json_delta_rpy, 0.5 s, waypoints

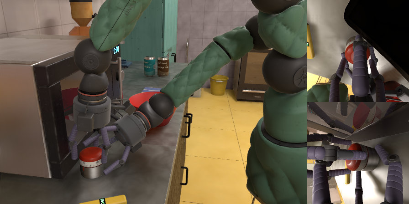R 173 631 941, -32 89 -33, 87 14 -47, 86. L 171 634 959, 11 8 -99, 80 58 13, 69. Camera -406 693 1304, 87 -34 -35, -36 -93 0

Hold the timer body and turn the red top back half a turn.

{"right": {"position": {"x": -2.0, "y": 4.7, "z": -1.9}, "rotation": {"roll": 0.1, "pitch": -0.1, "yaw": 0.4}}, "left": {"position": {"x": -0.5, "y": 0.1, "z": -5.9}, "rotation": {"roll": 0.3, "pitch": 0.5, "yaw": 0.0}}}
